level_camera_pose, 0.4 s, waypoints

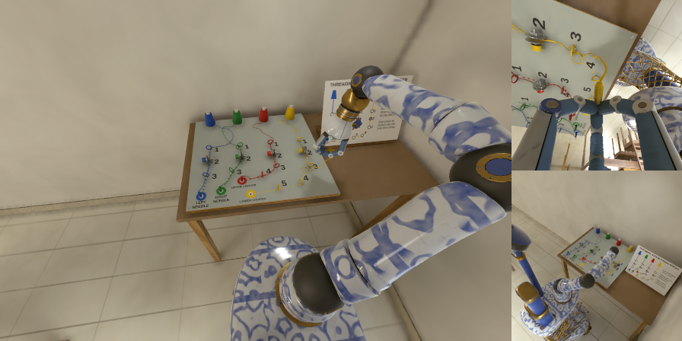R 235 475 457, -21 97 -9, -7 -10 -99, 0, tips 0 -7 133, 7 6 133, -7 4 133. Base. Head -6 51. Camera 1426, 0 78 62, 100 0 0
R559619364479597491493490401000t500500500i500500500m500500500 B500500500 E500500

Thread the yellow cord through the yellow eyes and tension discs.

R561628362474596491488487402000t500502498i497499498m504498497 E501500
